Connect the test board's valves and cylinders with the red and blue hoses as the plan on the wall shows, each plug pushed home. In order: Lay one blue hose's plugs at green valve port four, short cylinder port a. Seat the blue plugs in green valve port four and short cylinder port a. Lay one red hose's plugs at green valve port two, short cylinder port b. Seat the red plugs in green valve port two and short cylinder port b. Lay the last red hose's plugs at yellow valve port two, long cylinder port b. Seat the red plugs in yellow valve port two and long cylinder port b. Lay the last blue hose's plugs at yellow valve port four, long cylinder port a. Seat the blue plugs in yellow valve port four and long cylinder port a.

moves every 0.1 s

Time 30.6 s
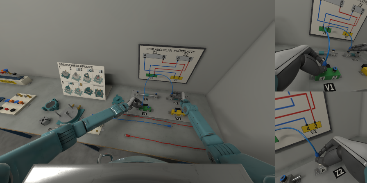C549 R573650372445554563573496568000t516537624i517559626m507545563e580604256 L506651347580560503501503400000t516464624i516442625m507455563e422597273 E500549

R499509499
R499508499
R499508499
hold
hold
hold
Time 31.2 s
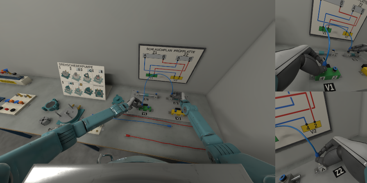C549 R573650372445554563574496568000t517537624i517559626m507545563e580603257 L506651347580560503501504400000t516464624i516442625m507455563e422597273 E500549

hold
hold
hold
hold
R498504499t501524490i503473488 L499503499t504475489i504524489
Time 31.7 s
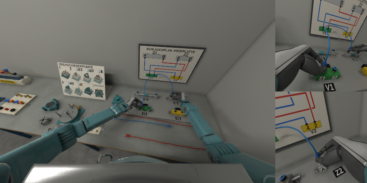C549 R573650372445554563574496568000t517537624i517559626m507545563e580603257 L506651347580560503501503400000t516464624i516442625m507455563e422597273 E500549

R498500499t501511496i501487496 L499500499499500502500t502488496i502511496
R498498500495498496500t500499500i499500500 L500498499499501506500t500501500i499500500
R498496501491497492500i500501500 L501496500499501510500i499499500
R499494502489496489500t501498500i500501499 L502494501500502514500t500502500i499499500e501496505
R499492503488496487500t501498500i501501499 L503493500500502516500t501502500e502494508
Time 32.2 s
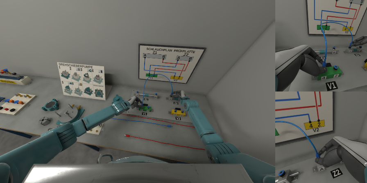C549 R573649371449566554571497571003t516536624i517563626m507545563e579603257 L506650346571570501499502400004t515466624i516439626m507455563e422596273 E500549

R499492504488496486500t501496500i500502499e504493512 L503493501500502517500t501504500i500497499e504493510
R498493504487495487500t500494500i499503500m500499505 L503493501500502517500t500504500i499496499m500502503e507493511
R499493503487495487500t499495500i498502500m500498507 L503493500500502517500i499497499m500501504e509492512
R498493503487495486500m500499508 L504494501500502517500m500501508e511491513
R498494503487496486500m500500506 L503495501500502517500e512492513
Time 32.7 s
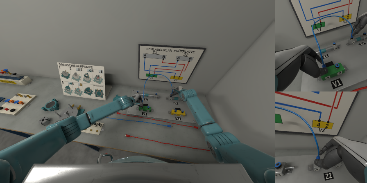C549 R573646372467590530563498578010t516529624i515565626m507543570e580599265 L507647346543590499495501400009t515470624i515435625m507457569e425592279 E500549

R498495503488496488500t499500500m500501504 L503495500500502516500m500500504e513492512
R498495503490496489500i500499500 L503495500500501514500m500500502e513492511
R499496502492497491500m499500502 L503496500500501511500m500500502
R499498501495498495500 L501499500500501506500
Lm499500502
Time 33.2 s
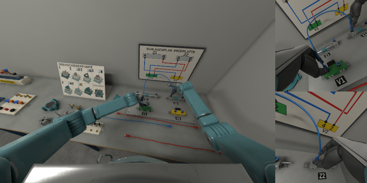C549 R573644373480597515559500581010t515529624i516564626m506543574e579594273 L507646346525597499492501400009t515470624i515435625m507457573e431589283 E500549

L500500500
hold
Lm500499501
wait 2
R499501501t500504500i500494500 Lt500496500i501504500
R498501501 L500501500499499501500
R499501501499500500500t500504500i500494500
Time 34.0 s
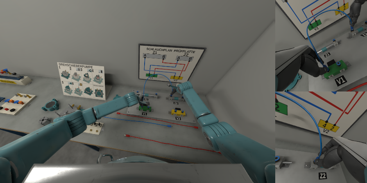C549 R572644373480597515558500581005t515532624i516560626m506543574e579594273 L507646346524597498493500400006t515468624i516438625m506456574e432589284 E500549

Rt500504500i501494500 L500500500500500500500t500497500i500503500
R500500500i501494500 Lt500497500i500503500
Rt500503500i501498499 Li500503500
R501501500t500504500i500500499 L500501501t500497500i500504500
R502502500t500505499i501491498 Lt499497500
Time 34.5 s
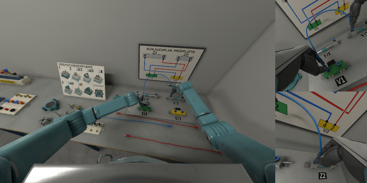C549 R572645373480597514558501581000t516536624i516557626m506543574e578594274 L507646347524597498493500400000t516464624i516442625m506456574e432589284 E500549

R502503500t500506498i501490497m500500498 L500502501t500501500i500501500
R502505499i501489497 L500505500t500495498i501505498m500500499
R501507498t500507498i502490497m501500497 L499507499m500500498
R501508498 L499508499t500493498i501506498m500500497
hold
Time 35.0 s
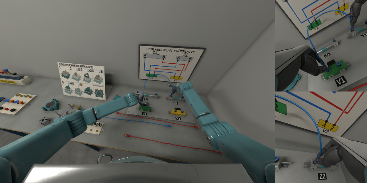C549 R573645374480597515558500581000t516535624i517554626m506544571e579594274 L507646347525597499493501400000t516463624i516443625m506456573e432589284 E500549

hold
R500509499
hold
hold
R501508498
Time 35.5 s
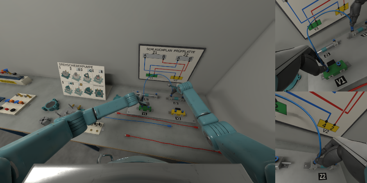C549 R573645374480597515558500581000t516535625i517553626m507543571e579594274 L507646347525597499493501400000t516463624i516443625m506456571e432589284 E500549

hold
hold
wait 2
R502507499 L499508499
R503506500
R503507500 L498511498
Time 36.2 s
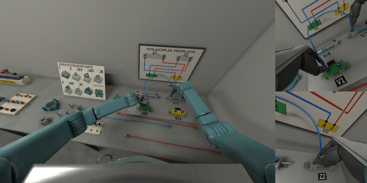C549 R573645374480597515558500581000t516535625i517553626m507543571e579594274 L507646347525597499493501400000t516463624i516443625m506456571e432589284 E500549

R502510499 L498515498
R501513497 L497517498
R501516497 L496518498
R501518497 L496518498
R501520496 L498513499
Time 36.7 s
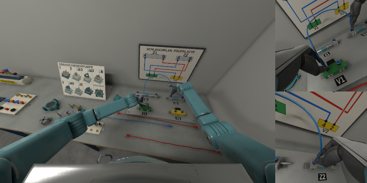C548 R574645374479597516558499581000t516535625i517553626m507543571e579594275 L507648347526597499492502400000t516463624i516442625m506456571e432590284 E500549

R502520496 L499508499
R502518496 L500504500
R501510498 L500503500
R500505498
R500504498
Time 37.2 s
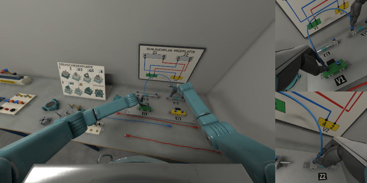C549 R574646373479597515558500581000t516535625i517554626m507543571e579594274 L507648347525597499493500400000t516463624i516442625m506456571e432590283 E500549

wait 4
Rt499507498i500492497 Lt500495499i501505499
Rt499502499i499500499m500500501 Lt499501500i500500499m500500501
Rt499496499i499508499m499500503 Lt499506500i499495500m500500502
Rt499494500i499510499 Lt499508500i499493500
R501504499t499493500i499511499 Lt499508501i499493501m500500502
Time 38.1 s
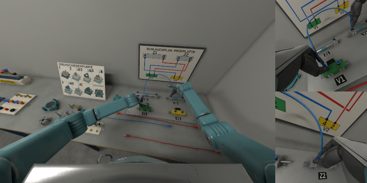C549 R573647373480597514558501581004t516532624i516559625m506543573e578594273 L507648346525597498493500400005t515467624i516438625m506456573e432590283 E500549

Rm500500501 Li499495500
Rt500498500i500503500 Lt500502500i500498500
hold
Rt500501500i500499500 Lt500499500i500501500
L500500500
R503495497 L495495501
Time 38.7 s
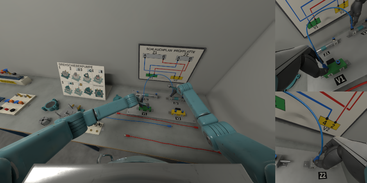C549 R574647373480597514558501581011t515529624i516565625m506544574e578594273 L507648346524597498493500400011t515471625i515435625m506456574e432590283 E500549

R510486492501500499500 L487486502501500501500
R517481482502498497500 L477480505502498503500
R523483471503496494500 L468479508504497505500e476491503
R526491464505494490500 L464485512506495508500e478491503
R524501460507493487500 L464495515508494510500
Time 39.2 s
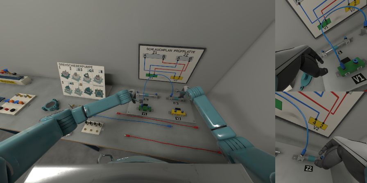C549 R585640359490598519552489584011t515529624i516565625m506544574e590598260 L491640351515599507498507400011t515471625i515435625m506456574e422587284 E500549

R520511460507492486500 L467505516508493511500
R516518462507492486500 L471511516509493512500
R514521463507492486500 L474515515509493513500
R514522463506491485500 L476516514508494513500
R514520462503492484500 L477514509507496514500
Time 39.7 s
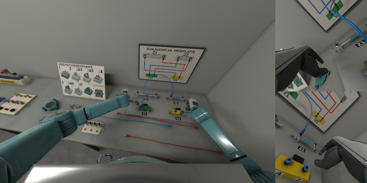C549 R593648341510595530535468588011t515529624i516565625m506544574e598600235 L477645359494598521506522403011t515471625i515435625m506456574e422588283 E500549

R514516462500493484500e508495466 L476512504505497515500
R512510464497494484500e510492473 L478509497502498516500
R511504467493496484500 L482505490499501516500
R510499472490498485500 L486500484496503515500
R508494477487500487500 L489497480493504514500e492496502
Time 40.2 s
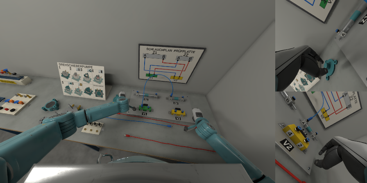C549 R600652323535590525516468593011t515529624i516565625m506544574e603596221 L465649356467591524499525403011t515471625i515435625m506456574e422589282 E500549

R506492480485502489500 L492496477491504513500e492495503
R505490483485502489500 L494495476491505513500
R504491485485502490500 L495495476491505512500
R504493485486502491500 L495497476491505511500
R504496487488502492500 L496501479492504510500
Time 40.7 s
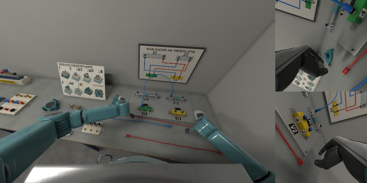C549 R604647312552585500515491598011t515529624i516565625m506543574e607594224 L461646343448584514486508401011t515471625i515435625m506456574e418587282 E500549

R503501489490502493500 L496505483493503508500
R502506492492502495500 L498509487495503506500
R501511495495501496500 L498512491497502504500
R501510498497501498500 L499511496498501502500
hold
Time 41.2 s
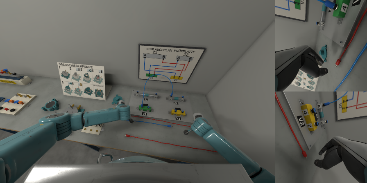C549 R605650308559580488517502598011t515529624i516565625m506544574e605595226 L459650337440580510482498402011t515471625i515435625m506456574e419588281 E500549

R500501500
hold
L500500499
hold
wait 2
R500510500 L501510500500501500500
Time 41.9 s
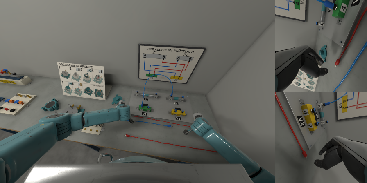C549 R605650308559580488517502598011t515529624i516565625m506544574e605595226 L459651337440580509482498402011t515471625i515435625m506456574e419588281 E500549

R500520500500499500500 L501520500500502500500
R500524500 L501524499500502500500e507505497
R500523500 L501523500500502500500e508504498
R500521500 L501521500e508505497
R499518500 L500518499e507505497
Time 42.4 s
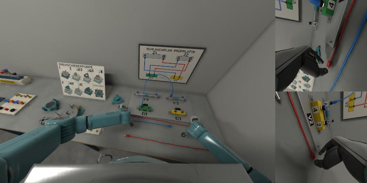C549 R605662308559580488517502599011t515529624i516565625m506544574e601598226 L460662337440579511479498402011t515471625i515435625m506456574e423591279 E500549

R499514500 L499513500
R500509500 L500509500
R500506500 L500506500
L500503500
R500502499i500500501 L500503500500500500500
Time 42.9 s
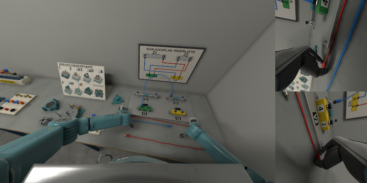C549 R605666308559580489517502599010t515529624i515565625m506543574e599600227 L459666337440579511479498402010t515471625i515436625m506456574e425592279 E500549

Rt500501500
Rt501509498i501493498m500500498 Li500498501
Rt500499500i500501500m500501500 Lt501500500
Rt500498500i500501500m500500501
Rm500500501 Li500497501
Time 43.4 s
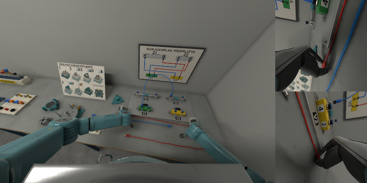C549 R605666308559580489517501599007t515531624i515563625m506544574e599600227 L460666337440579512479499402010t515471625i515437625m506456574e425593279 E500549

Rt500497501
Rt500499500i499503501 Li500497501
Rt500502500i500501501 Lt500496500i500501501
Rt500505500i500498501 Lt500494500i500505500
R501503499i500497500 Li501506500
Rt500504500i501496500 Lt500494500i501507500
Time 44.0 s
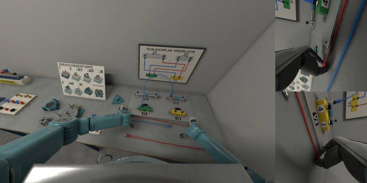C549 R605666308559580489516501599006t515532624i515562625m506544574e599600227 L460666337440579512479499402004t515466625i515439626m506456574e425593279 E500549

Rt500504500i501495500 Lt500494500i501507500
Rt500504500 Lt501495498i501506498
Rt500499500i500498500 Lt501489496i502513495m500500497
Rt500506498i501492497m500500499 Lt502483493i504519492
Rt501513496i502486495m500500497 Lt502483493i504521491m500500497
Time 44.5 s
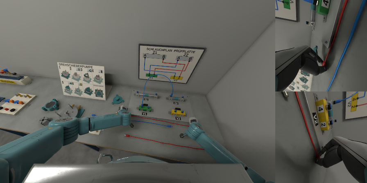C549 R605666308560580489516501599003t515534624i515560626m506544574e599600227 L460666337440579512479499402000t515463624i515440626m506456572e425592279 E500549

R500502498t502518493i503481492 L500501497t502483494i504521492m500500497
R497491499500501500500m500500497 L503491496499499497500m500500497
R493478502503502501500t502517494m500500497 L506479496499497494500m500500497
R490468507507504502500t501511497i502488496m500500497e503498500 L508470497499494490500t502484495i501517494m500500497
R488468508509506503500t501507498i501492498m500500497e500500501 L509469496499492487500t502486495i500515494m500500497
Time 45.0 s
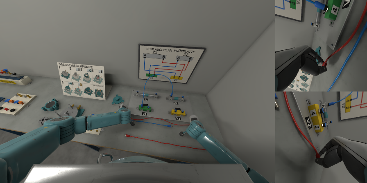C549 R602658309558581491520497598001t515535624i516558625m506544570e600599226 L462659336447584509483500401001t514464624i518442626m506456568e421591279 E500549

R488470510510507503500m500500497 L509471496500491485500t503487496i500513495m500500497
R489473510510507503500m500500497 L509475496500490484500t504485495i502515494m500500497
R489476509511507503500m500500497 L508478496499490483500t503487496i502513496m500500497
R490478509511507502500 L508480496499490483500t503490497i502509497e489497498
R490480509511507502500m500500497 L507481495500490484500m500499498
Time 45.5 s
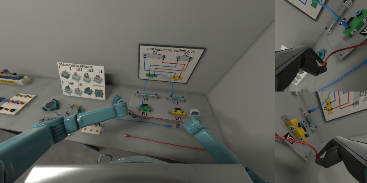C549 R596644315553585500533479592002t515535624i516559626m506544565e596601227 L468646333474596501501501400002t515465624i516441626m506456564e414589278 E500549

R490480510511507503500 L508482495500491484500
R490481509511506503500 L508484495499491484500i501510497
R490482509511506503500 L507484495499491484500
R490482509511507503500 L507485495500490484500
R490482509510507503500 L507485495500490484500
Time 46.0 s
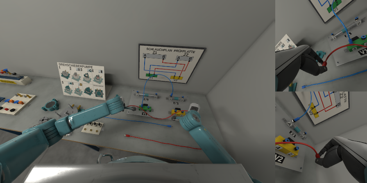C549 R591634320549587512545464581002t515535624i516559626m507544563e589605229 L473637330504600498518497402002t516465624i516441626m506455562e409591274 E500549

R490483509510507502500 L507486495500491484500
R490484509511507502500e488504509 L506486495500491484500
R490484509511507503500 L506487495499490483500
R491484509511506503500 L507487495499490483500
R491485509511506503500 L507488495500491484500e494504490
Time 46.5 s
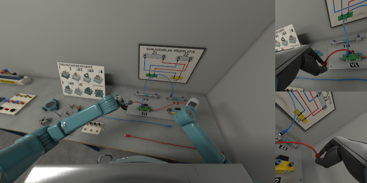C549 R585625325546586523557452566002t515535624i516559626m507544563e582608233 L478629327534594500534488407002t516465624i516441626m506455562e406593268 E500549

R490485509511507503500 L507488495500491484500
R490485509511507503500 L506488495500491484500t500491498
R491485509510506502500 L507489494500491484500
R492487508509506502500 L507490494500491485500
R492489507509505502500 L506491495500492487500
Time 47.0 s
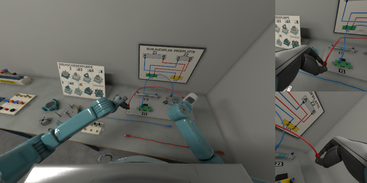C549 R581617330546583533566444550002t515535624i516559626m506544563e574610238 L482623325557582507543478413002t516465625i516441626m506455562e405596261 E500549

R494491506508504502500 L504493497500494489500
R495493504505503501500t502508498m500501499 L504495497500496492500
R497496502503502501500 L502497498500498496500
L501499499500499498500
hold
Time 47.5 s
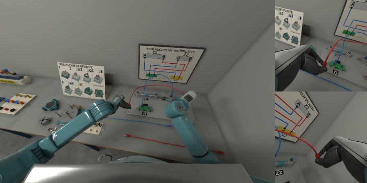C549 R578614333545580538570441540002t515534624i516559626m507545563e571610241 L484619324568572513546471416002t516465625i516441626m506455562e405598257 E500549

hold
hold
B501494496
B504480488
B507465478
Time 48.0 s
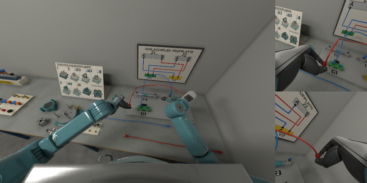C549 R579613333546580539570441540002t515534624i516558626m507545563e572610241 L485619324569572513546470416002t516465625i516441626m506455562e406598258 E500549

B509454471
B509448468
L500500500 B509448469
B508454472
R499499500 B507466478
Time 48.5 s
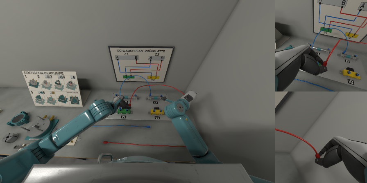C549 R578614332545580538570441540002t515534624i516558626m507545563e570610240 L484619324568572513547471417002t516465625i516441626m506455562e404598257 E500549

B504481488
hold
hold
hold
hold
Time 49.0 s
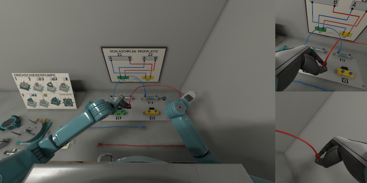C549 R578613333545580539570441540002t515534624i516558626m507545563e571610241 L484619324568572513547471417002t516465625i516441626m506455562e405598258 E500549

hold
hold
hold
hold
hold
